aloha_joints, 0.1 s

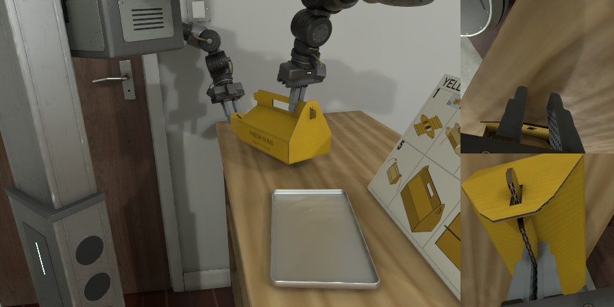R joints 74 53 -88 123 -69 -14 87, 433 -251 170, 11 27 -96, -93 36 0, 3. L joints 74 14 -106 62 -50 21 31, 552 57 65, -18 -47 -87, 93 -36 0, 24. Torso joints 867. Base. Camera -428 -773 422, 70 62 -35, 64 -76 -5
[1.288, 0.238, -1.851, 1.089, -0.875, 0.367, 0.536, 0.21, 1.287, 0.924, -1.529, 2.148, -1.202, -0.238, 1.511, 0.03, 0.867, 0.000, 0.000, 0.000]

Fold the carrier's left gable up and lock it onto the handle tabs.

[1.312, 0.229, -1.814, 1.165, -0.903, 0.322, 0.603, 0.21, 1.220, 0.924, -1.538, 2.103, -1.144, -0.283, 1.436, 0.00, 0.867, 0.000, 0.000, 0.000]
